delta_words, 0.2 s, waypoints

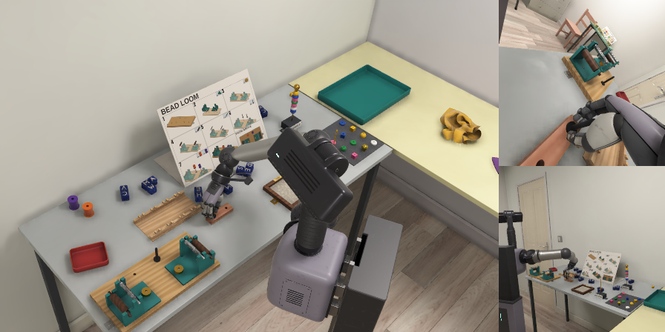R -31 1377 1234, 0 100 0, -58 0 -82, 17, tips 13 25 104, 20 54 105, 5 54 105, -8 34 55. Base. Camera 2210, 4 68 73, 100 -7 0

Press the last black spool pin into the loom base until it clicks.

R right 0 tipaway 0 close 12t500507500i500492500m500494500r500500500 B500500500
